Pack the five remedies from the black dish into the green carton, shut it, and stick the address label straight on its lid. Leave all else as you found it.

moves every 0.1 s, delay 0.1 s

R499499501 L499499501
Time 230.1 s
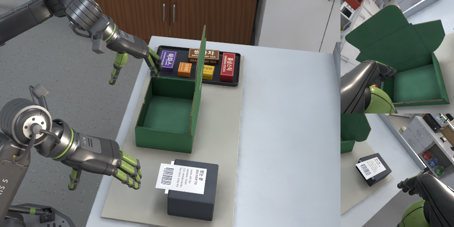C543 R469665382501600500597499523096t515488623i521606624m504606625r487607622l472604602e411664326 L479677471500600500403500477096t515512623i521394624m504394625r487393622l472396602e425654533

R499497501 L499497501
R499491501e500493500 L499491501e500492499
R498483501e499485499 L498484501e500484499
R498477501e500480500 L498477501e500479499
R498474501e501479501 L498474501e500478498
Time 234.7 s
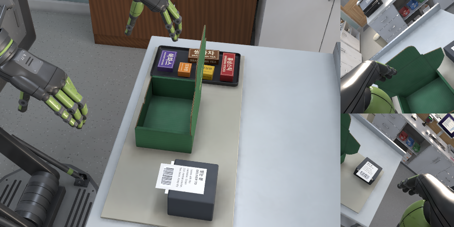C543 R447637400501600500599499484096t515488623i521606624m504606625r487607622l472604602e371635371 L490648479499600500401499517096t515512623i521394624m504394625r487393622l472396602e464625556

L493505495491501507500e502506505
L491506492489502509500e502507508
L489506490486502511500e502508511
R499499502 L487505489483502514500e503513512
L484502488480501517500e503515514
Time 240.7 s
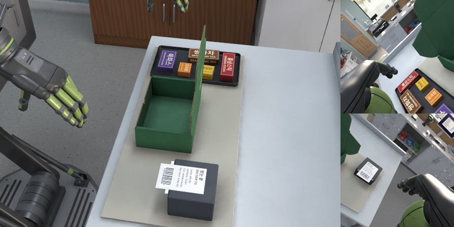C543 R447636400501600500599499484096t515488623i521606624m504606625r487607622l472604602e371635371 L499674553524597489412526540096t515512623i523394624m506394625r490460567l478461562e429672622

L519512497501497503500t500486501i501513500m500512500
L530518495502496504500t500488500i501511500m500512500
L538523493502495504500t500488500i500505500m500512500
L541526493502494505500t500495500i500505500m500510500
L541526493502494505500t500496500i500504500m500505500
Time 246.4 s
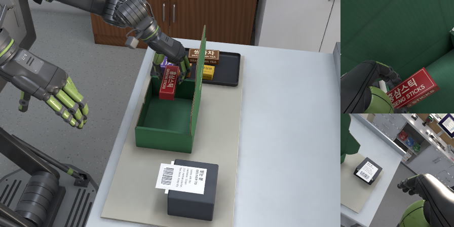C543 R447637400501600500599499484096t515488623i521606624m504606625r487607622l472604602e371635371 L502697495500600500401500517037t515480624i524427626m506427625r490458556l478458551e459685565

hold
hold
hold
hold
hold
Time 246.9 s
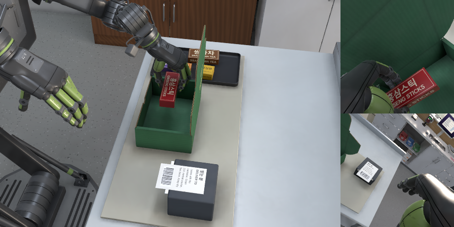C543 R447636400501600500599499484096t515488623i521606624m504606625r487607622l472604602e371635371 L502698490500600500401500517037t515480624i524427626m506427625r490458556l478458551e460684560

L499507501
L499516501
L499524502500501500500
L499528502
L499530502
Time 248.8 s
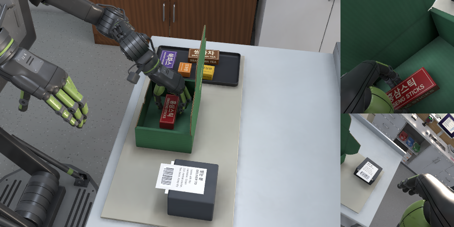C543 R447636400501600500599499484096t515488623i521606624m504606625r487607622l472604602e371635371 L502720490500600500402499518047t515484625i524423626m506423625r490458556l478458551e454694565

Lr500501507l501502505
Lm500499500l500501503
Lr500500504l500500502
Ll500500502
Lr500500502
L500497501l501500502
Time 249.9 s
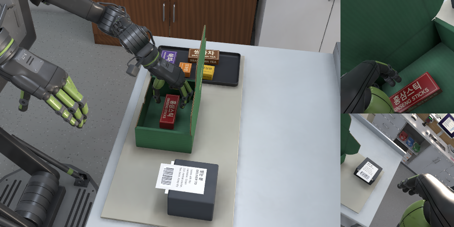C543 R447636400501600500599499484096t515488623i521606624m504606625r487607622l472604602e371635371 L502712490500600500402500518057t515489625i524417626m507417625r490459566l479461559e456691563

L498461526
L498473539500501500500e501489529
L499484546e496494538
L504493550500501500500
L510498548500502501500
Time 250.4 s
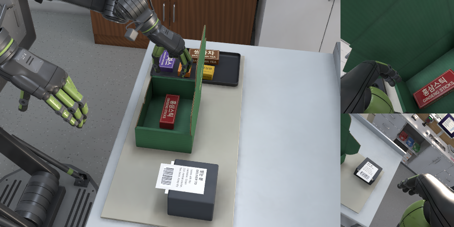C543 R447636400501600500599499484096t515488623i521606624m504606625r487607622l472604602e371635371 L502695505500600500402500519057t515489625i524417626m507417625r490459566l479461559e458684574

L520503544
L528509539500501500500
L534514531500502500500
L538517524
L538518518500501499500
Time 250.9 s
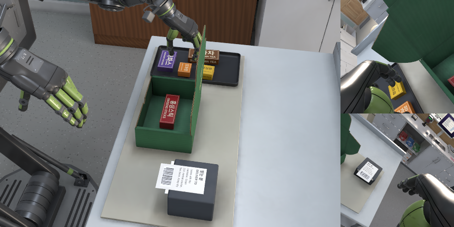C543 R447636400501600500599499484096t515488623i521606624m504606625r487607622l472604602e371635371 L514698527499600500403499522057t515489625i524417626m507417625r490459566l479461559e452684590

L537518515500501499500
L529514511
L520510507
L509504503
L502500501
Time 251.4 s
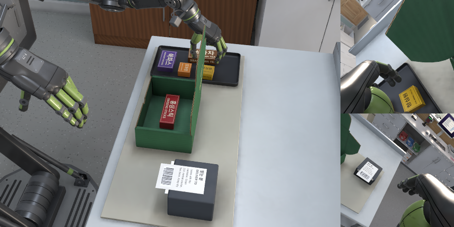C543 R447636400501600500599499484096t515488623i521606624m504606625r487607622l472604602e371635371 L532707535499600500403499524057t515489625i524417626m507417625r490459566l479461559e454683588

hold
hold
L499507501500501500500
L499516501
L499521501
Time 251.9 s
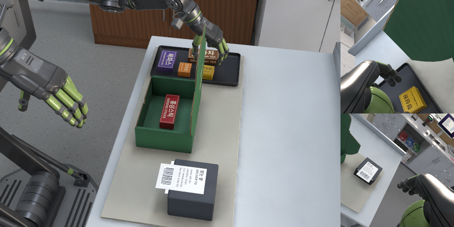C543 R447636400501600500599499484096t515488623i521606624m504606625r487607622l472604602e371635371 L532709535499600500403499525057t515489625i524417626m507417625r490459566l479461559e453684588

L498522500
L498519500
L499514501
L499507501
hold
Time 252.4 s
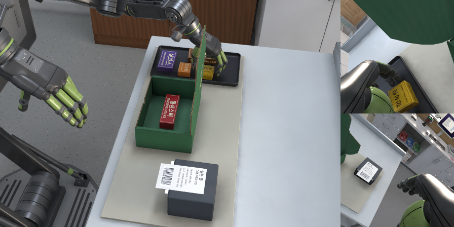C543 R447636400501600500599499484096t515488623i521606624m504606625r487607622l472604602e371635371 L532719535499600500403499525057t515489625i524417626m507417625r490459566l479461559e451688588

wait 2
Lt500495500i500505500m500505500
hold
Li500505500m500505500
Lt500496500i500505500m500505500
Lt500496500i500506500m500505500
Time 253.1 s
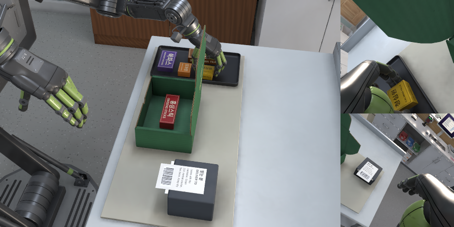C543 R447636400501600500599499484096t515488623i521606624m504606625r487607622l472604602e371635371 L532719535499600500403499525048t515485625i524422626m506422625r490459566l479461559e451689588

Lt500496500i500506500m500505500
Lt500498499i499502499m500501499
Lt500493499i499503499m500502499r500500499l500500499
Lt501488498i499504499m500504499r500500497l500500497
Ll501500497
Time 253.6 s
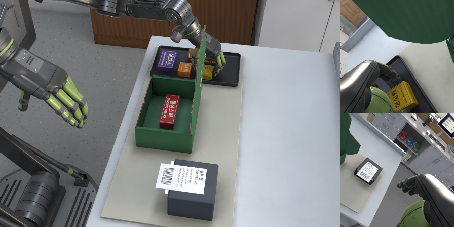C543 R447636400501600500599499484096t515488623i521606624m504606625r487607622l472604602e371635371 L532719535499600500403499525043t515484624i524426625m507426625r490459566l479461559e451689588

L499493501i500506500m500505499r500500497
L499484501i500506499r500500497l501499498
L493474499l501499498e504489504
L481469495i499506499r500500497l500500498
L470470490l500500498
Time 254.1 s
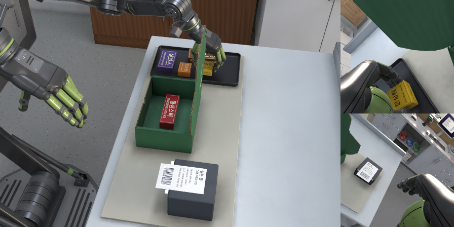C543 R447636400501600500599499484096t515488623i521606624m504606625r487607622l472604602e371635371 L531714534499600500403499525041t515482624i524426625m507426625r490460561l479460555e452686588

L460477486500499500500r500499497l500500498
L456482482500498500500
L457484476r500499498l500499498
L462487468500499501500
L469489462500498501500
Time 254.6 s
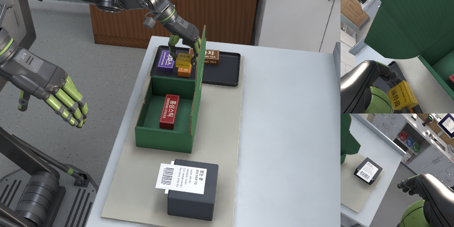C543 R447636400501600500599499484096t515488623i521606624m504606625r487607622l472604602e371635371 L511701525501600500403501523041t515482624i524426626m507426625r490459558l479460552e451686590

L477491456r499499499l500499499
L484494453500499500500
L490497451500498500500e514496457
L494498450
L496498450
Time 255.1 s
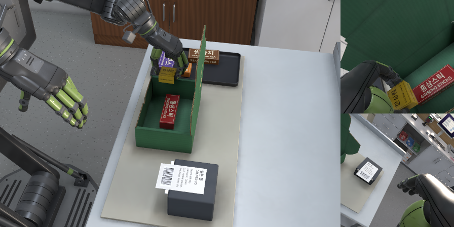C543 R447637400501600500599499484096t515488623i521606624m504606625r487607622l472604602e371635371 L500698501500600500402500520041t515482624i524426626m507426625r490458556l478458551e458686571

L497499450499499500500e510483460
L497499451499498500500e512471466
L498498454e511467467
L498499461e505477469
L498499471499499500500
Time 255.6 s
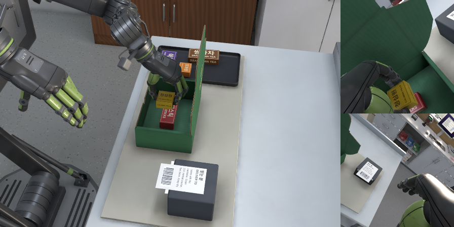C543 R447636400501600500599499484096t515488623i521606624m504606625r487607622l472604602e371635371 L499698473499600500402499517041t515482624i524426626m507426625r490458556l478458551e463675550

L498498483
L498498494
L499499500500500499500
hold
hold
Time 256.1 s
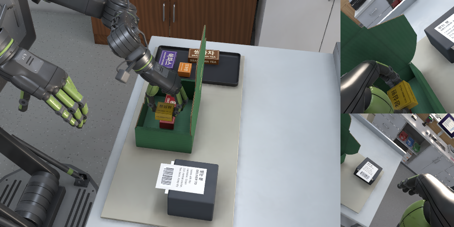C543 R447636400501600500599499484096t515488623i521606624m504606625r487607622l472604602e371634371 L498698464500600500401500516041t515482624i524426626m507426625r490458556l478458551e463673542

hold
L499507502
L498515503
L498524503
L498528502
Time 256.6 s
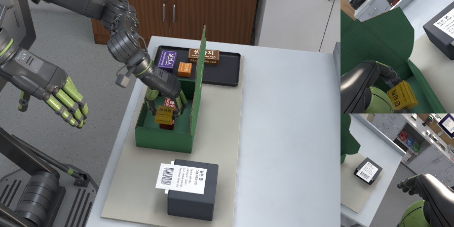C543 R447636400501600500599499484096t515488623i521606624m504606625r487607622l472604602e371635371 L498703465500600500401500516041t515482624i524426626m507426625r490458556l478458551e463675543

L499531502
L499529502
L499524502
L499518501
L499509501e500501501
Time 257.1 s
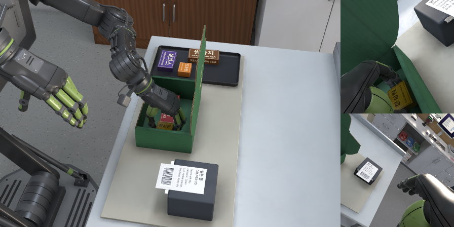C543 R447636400501600500599499484096t515488623i521606624m504606625r487607622l472604602e371635371 L498718465500600500401500516041t515482624i524426626m507426625r490458556l478458551e460683544

Le501498500
hold
hold
Lt501492499i500504499m499504499r500499500
Lt500497500i500501500m500501500
Lt500501500i500499500m500499500r500501500
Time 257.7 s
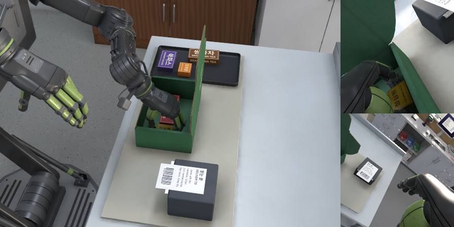C543 R447636400501600500599499484096t515488623i521606624m504606625r487607622l472604602e371635371 L498720465500600500401500516042t515482624i524426626m507426625r490458556l478458551e459683545

Lt500503500i500497500m500497500r500501500
Lt500505500i500495500m500495500
Lt500512500i500487500m500488500r500501504l501502502
Lt500508500i500490500l501502505
Lr500501507l500501504
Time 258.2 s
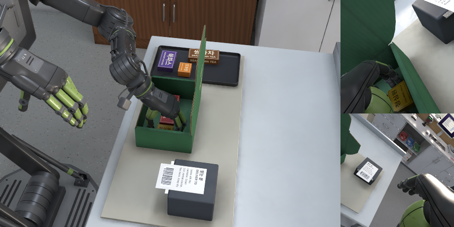C543 R447636400501600500599499484096t515488623i521606624m504606625r487607622l472604602e371635371 L498720465500600500401500516056t515489624i524419626m507419626r490459557l478459551e459683545

Ll500501506
Lr500500504
Lr500500502
Lr500500502
L499497501
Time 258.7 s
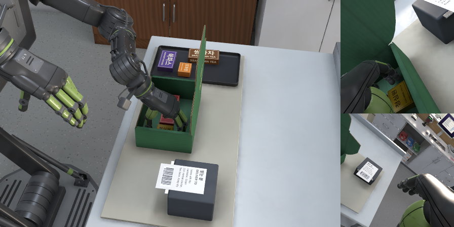C543 R447636400501600500599499484096t515488623i521606624m504606625r487607622l472604602e371635371 L498720465500600500401500516066t515494624i524413626m507412626r490460565l478461559e459683545

L499488501l501500501
L499476501500501500500
L500462505500502500500
L500455510500504500500
L501464525500509499500
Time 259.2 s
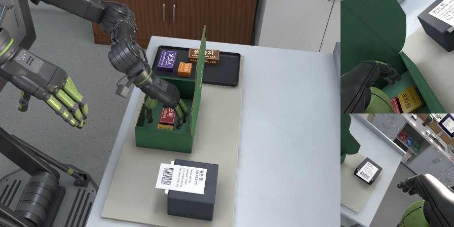C543 R447636400501600500599499484096t515488623i521606624m504606625r487607622l472604602e371635371 L498708466500600500402500518066t515494624i524413626m507412626r490460566l479461560e461679545

L501478539501515499500e507491544
L501490546501519499500
L501496547501519499500
L501499546501519499500
L501499545501519499500
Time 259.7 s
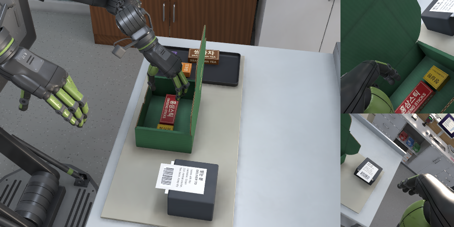C543 R447636400501600500599499484096t515488623i521606624m504606625r487607622l472604602e371635371 L499699488503600501412502547066t515494624i524413626m507412626r490460566l479461560e463676568

L501500546501519499500
L502500546501519498500
L504500545501519498500
L506501544501519499500
L510501543501519499500
